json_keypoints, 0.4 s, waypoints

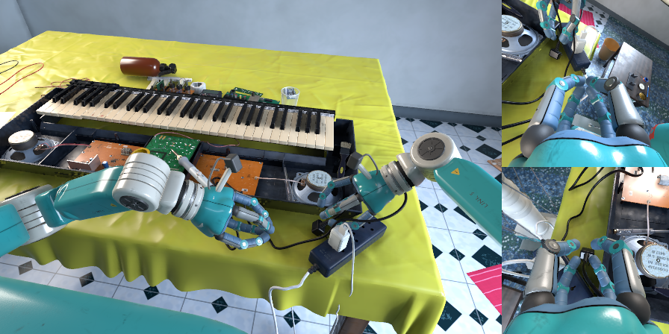R 477 -278 73, -14 73 -67, 78 -34 -53, 23, tips 0 -20 123, 20 0 124, 0 17 123, -20 0 123. L 375 -161 118, 15 -85 -50, -34 -52 79, 8, tips 0 11 123, 10 0 123, 0 -10 123, -10 0 123. Camera 36 -194 559, 74 13 -66, 18 -98 2
{"right": {"points": [493.4, -365.9, 152.9, 459.9, -271.0, 84.0, 493.8, -285.6, 61.1], "thumb": [0.0, -19.7, 123.3], "index": [19.9, 0.0, 123.5], "middle": [0.0, 17.1, 122.7], "ring": [-20.0, 0.0, 123.3]}, "left": {"points": [357.0, -59.0, 178.0, 370.2, -168.5, 129.0, 379.6, -154.2, 107.3], "thumb": [0.0, 10.8, 123.3], "index": [10.4, 0.0, 123.3], "middle": [0.0, -10.2, 123.3], "ring": [-10.5, 0.0, 123.4]}}

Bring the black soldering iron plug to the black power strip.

{"right": {"points": [479.5, -361.5, 162.8, 460.2, -279.4, 74.1, 494.2, -306.9, 54.2], "thumb": [0.0, -19.4, 123.5], "index": [19.8, 0.0, 123.5], "middle": [0.0, 23.5, 124.0], "ring": [-20.8, 0.0, 123.7]}, "left": {"points": [357.1, -59.2, 177.8, 370.4, -168.7, 128.6, 379.7, -154.5, 107.1], "thumb": [0.0, 11.4, 123.0], "index": [9.8, 0.0, 123.0], "middle": [0.0, -10.5, 123.4], "ring": [-9.8, 0.0, 123.0]}}
